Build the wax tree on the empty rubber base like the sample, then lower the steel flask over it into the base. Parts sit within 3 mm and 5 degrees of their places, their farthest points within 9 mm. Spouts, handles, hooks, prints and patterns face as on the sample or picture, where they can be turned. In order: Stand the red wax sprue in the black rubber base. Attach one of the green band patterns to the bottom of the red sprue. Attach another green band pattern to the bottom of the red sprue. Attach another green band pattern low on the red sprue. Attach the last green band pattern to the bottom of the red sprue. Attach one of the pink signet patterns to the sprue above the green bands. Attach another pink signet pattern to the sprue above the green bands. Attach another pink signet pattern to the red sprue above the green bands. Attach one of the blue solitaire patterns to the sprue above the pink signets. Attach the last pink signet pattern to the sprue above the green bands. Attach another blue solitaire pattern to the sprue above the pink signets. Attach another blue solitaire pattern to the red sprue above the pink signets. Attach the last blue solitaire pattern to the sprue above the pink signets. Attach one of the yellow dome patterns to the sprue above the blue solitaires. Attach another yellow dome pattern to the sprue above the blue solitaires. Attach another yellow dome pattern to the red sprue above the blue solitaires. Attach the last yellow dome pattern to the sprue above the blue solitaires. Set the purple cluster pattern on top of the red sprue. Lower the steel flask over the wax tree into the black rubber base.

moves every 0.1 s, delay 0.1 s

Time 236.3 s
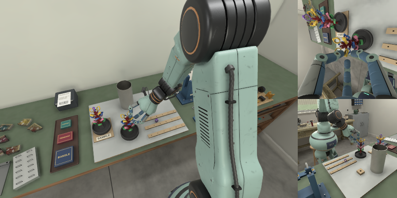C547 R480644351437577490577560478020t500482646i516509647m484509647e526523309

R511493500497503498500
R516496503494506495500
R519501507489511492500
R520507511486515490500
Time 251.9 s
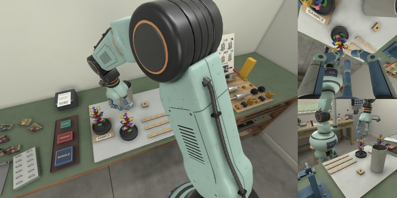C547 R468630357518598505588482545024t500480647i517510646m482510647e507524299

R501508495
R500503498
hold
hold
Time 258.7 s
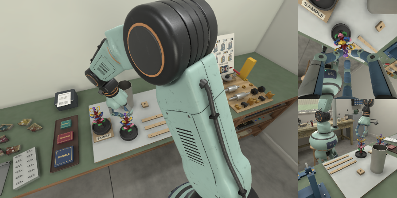C547 R469635354522597508585477547026t500479647i518510647m482510647e505524298

R499484505t500486500i513508500m487507500
R498484513499500502500t500476500i521512500m479512500
R497485526499500503500t500467500i530517500m470517500
R495487538499501504500t500475499
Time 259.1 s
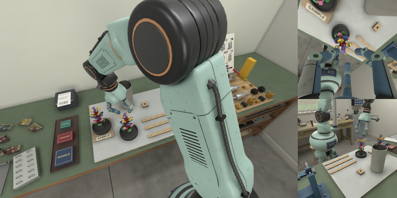C547 R468629356520598507585479548053t500464647i529517647m471517647e507523298

R495491545498500505500
R494494548498500506500
R494498549499500506500
R494501549499500506500
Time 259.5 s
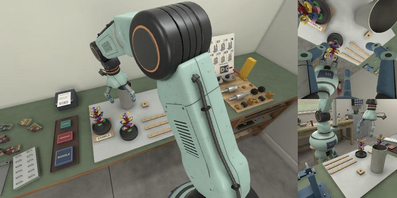C547 R466625372514599505587486548104t500440647i552530647m448530647e506528307

R494504548499500506500
R494507546499500506500
R495510541499500506500
R496512534499500505500
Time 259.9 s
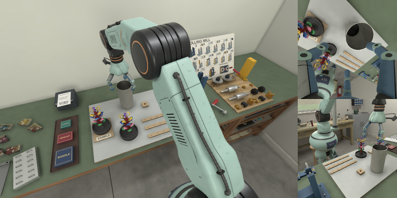C547 R463625393505600502588494548106t500439646i553530647m447530647e503541321

R497513522
R498513512501500502500
R499508504
hold
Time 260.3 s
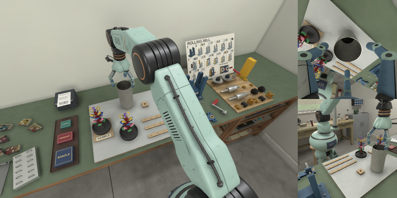C547 R461631405500600500588500548106t500439646i553531647m447530647e502552330

hold
hold
hold
hold
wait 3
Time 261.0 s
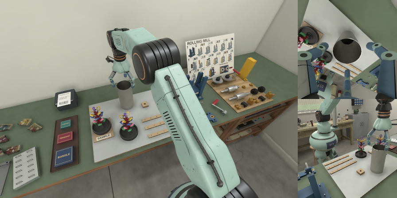C547 R461632406499600501588501548106t500439646i553531647m447530647e502552330

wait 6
R499507501500500499500
R499514501
R499518500
R500518500
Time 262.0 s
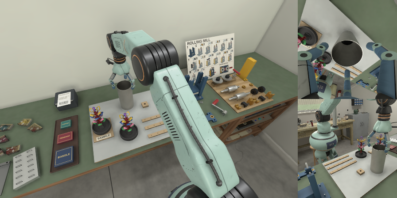C547 R461635406500600501588500548106t500439646i553531647m447530647e502553330

R500516500
R500514500
R500508500
hold
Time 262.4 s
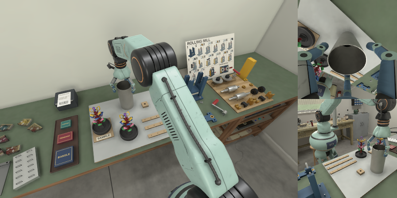C547 R461643406500600501588500548106t500439646i553531647m447530647e501555332

hold
Rt500516500i490494500m510495500
hold
Rt500513500i490494500m510495500
Rt500493500i491495500m509494500
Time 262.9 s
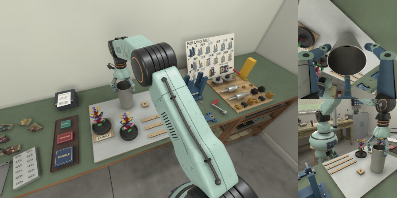C547 R461643406500600501588500548090t500449647i547527647m453527647e501555332

Rt500499500i491495499m509494499
Rt500514498i476486495m524486495
Rt500530493i462479486m538479486
Ri462480486m539480486
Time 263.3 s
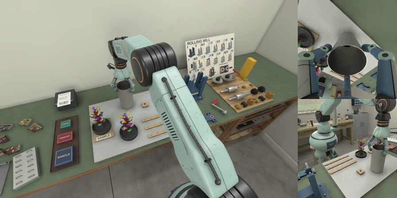C547 R461643406500600501588500548083t500449647i543523647m457523647e501555332

R500498500m538480486
R500494500i462480486
R500488500t500525495m538480486
R500480500
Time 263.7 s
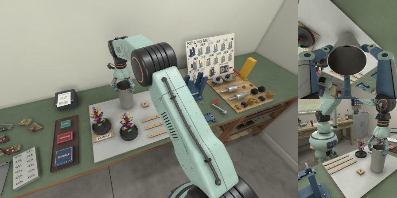C547 R461642406500600501588500548080t500452646i542523647m457523647e501555331

R500477499
R500475499
R500481500
R501490500
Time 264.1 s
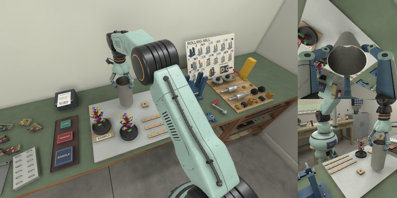C547 R461635406500600501588500548080t500452646i542523647m457523647e502553330

hold
Rm539481486
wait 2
R500487497
R501476493
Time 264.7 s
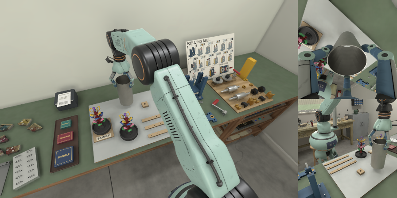C547 R461633406500600501588500548080t500452646i542523647m458523647e502552330

R502465485
R504461478
R505458473i461481486m539482486
R506458469
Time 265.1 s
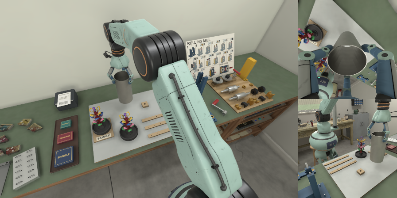C547 R462623402499600501588500548080t500452646i542523647m458523647e504544324

R505461466
R505464464
R506466461
R507470459499500499500
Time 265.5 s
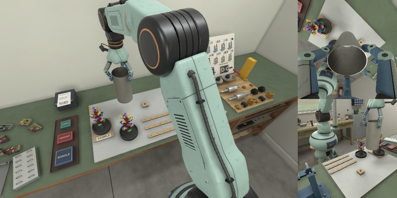C547 R464606388499600502588500548080t500452646i542523647m458523647e509530311

R507475456
R507480455
R507487458
R506493464i461482486m539483486
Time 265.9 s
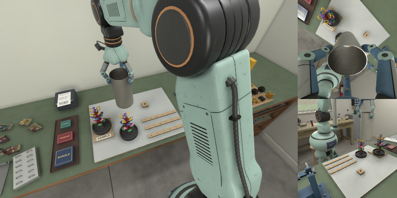C547 R467595370500600502588499548080t500452646i542523647m458523647e516519295

R504498472
R503501482
R502500491
hold
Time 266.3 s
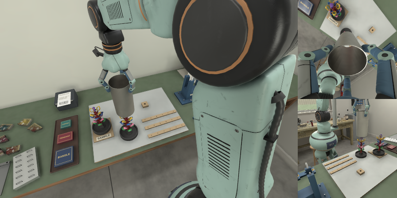C547 R469594356500600501588499548080t500452646i542523647m458523647e521514286

R500497499
hold
R500498499
R500501497
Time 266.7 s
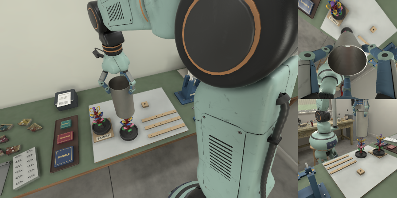C547 R469594354500600501588499548080t500452646i542523647m458523647e521514286

R499506496501500500500
R499512497
R500519499
R501524501i460482485
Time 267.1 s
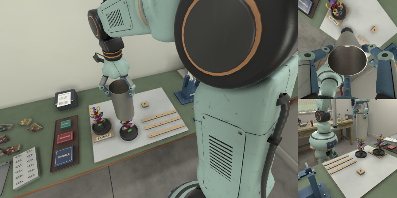C547 R469598353500600502588499548080t500452646i542523647m458523647e521514286

R501526501
R500527501
R500527500m540484485
R501527500
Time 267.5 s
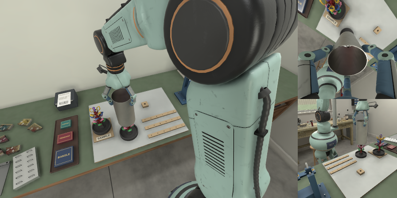C547 R469611354500600501588499548080t500452646i542524647m458523647e519516289

R501527501
R501526501
R501526500
R500524500
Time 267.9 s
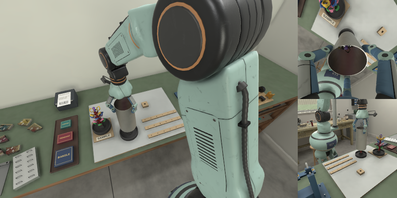C547 R469626354500600501588499548080t500452646i542524647m458523647e515518293

R500522500
R500517500
R501512500
R501505500
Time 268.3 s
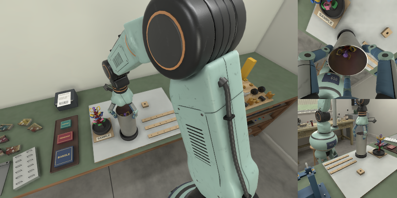C547 R469636354500600501588499548080t500452646i542524647m458524647e512521298

hold
hold
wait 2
R499496497
R498496495500500501500
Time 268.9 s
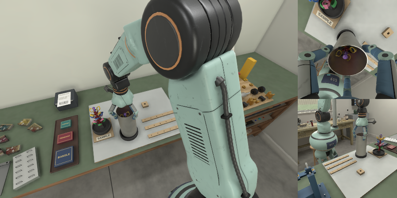C547 R469637354500600502588499548080t500452646i542524647m458524647e512521298

hold
hold
hold
R501500500t500524495m541484486
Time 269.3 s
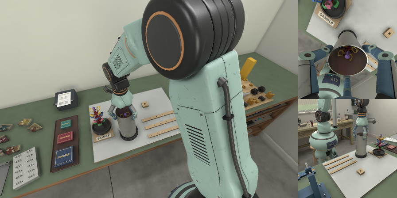C547 R469637353499600502588500548081t500452646i542524647m458524647e512521298

R501502499
R501503499500500499500
R501503500
R500503500
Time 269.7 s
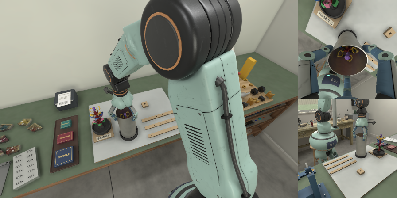C547 R469639353500600501588499548081t500452646i542524647m458524647e511522298

R500505500
R501507500
R501509500
R501511500
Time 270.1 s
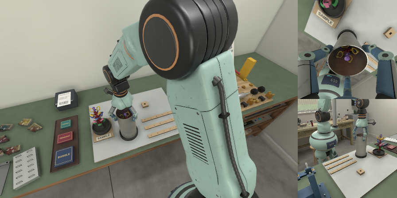C547 R469639354500600502588499548081t500452646i542524646m458524646e510522299

R501512500
Rt500525494i463478486m536479486
hold
R500503500
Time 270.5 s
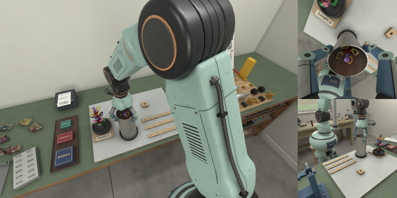C547 R469641354500600502588499548080t500452646i542524646m458524646e510522300

R500497499
R500497499i462481486m536481487
R500497499
hold
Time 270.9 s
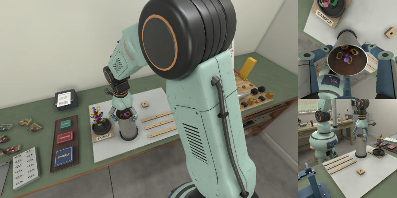C547 R469640353500600501588499548080t500451646i543523646m459523646e511522299

hold
R500500499
R500503499
R500506499500500501500
R500508499
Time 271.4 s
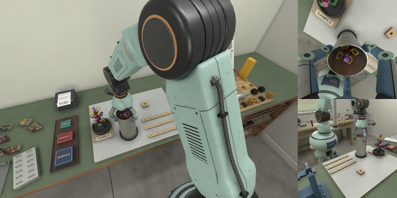C547 R469641353500600502588499548080t500452646i543523646m458523646e510522300

R500511499
R500512499
R500512500
R500511500
R500507499
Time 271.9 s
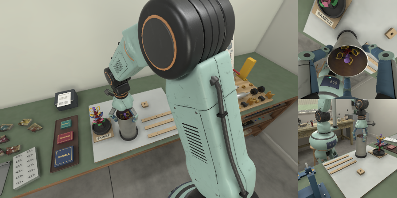C547 R468642354499600502588500548080t500452646i543524646m458523645e510523300

R500504499
R500500500
R500497500
hold
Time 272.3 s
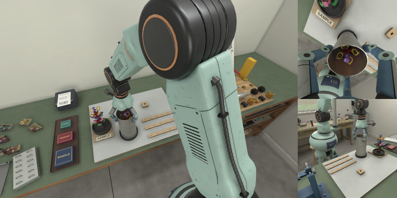C547 R469641353499600502588500548080t500452646i543524646m458523646e510522299

hold
R500500499t500520496i471484492m528485492
Rt500507499i490494499m510495499
Rt500499500i501500500m499500500
Rt500497500i502501500m497501500
Rt500495500i504502500m496502500
Rt500491500i507505500m492505500
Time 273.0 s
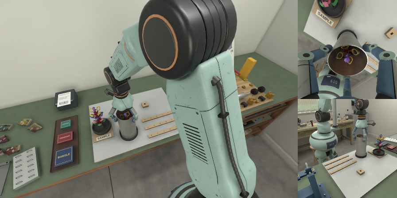C547 R469641353499600502588500548085t500450646i545525646m456524646e511522299

Ri507505500
Rt500496500i504503500m496504500
Ri501501500
Rt500500501
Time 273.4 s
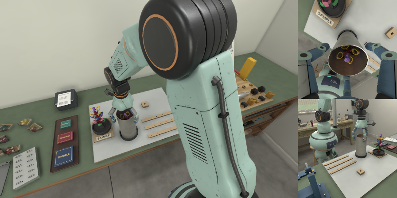C547 R469641353499600502588500548101t500442646i551529646m449529646e511522299

R500499500
R500491500i499500500
R500482500
R500475500
R501471499
